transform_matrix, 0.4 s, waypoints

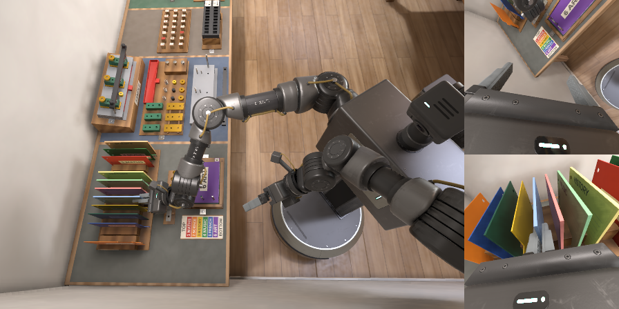R 779 -379 82, 79 -51 -34, -54 -84 0, 4. L 432 -96 285, 59 -19 -78, -79 1 -61, 110. Base. Camera 575 22 1063, -18 -34 -92, -85 53 -3
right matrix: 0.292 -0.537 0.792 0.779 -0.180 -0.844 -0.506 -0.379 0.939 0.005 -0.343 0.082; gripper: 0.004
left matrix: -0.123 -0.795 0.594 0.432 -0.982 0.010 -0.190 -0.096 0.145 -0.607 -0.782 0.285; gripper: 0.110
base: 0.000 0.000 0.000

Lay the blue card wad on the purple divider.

right matrix: 0.271 -0.435 0.859 0.738 -0.266 -0.891 -0.368 -0.360 0.925 -0.128 -0.357 0.231; gripper: 0.000
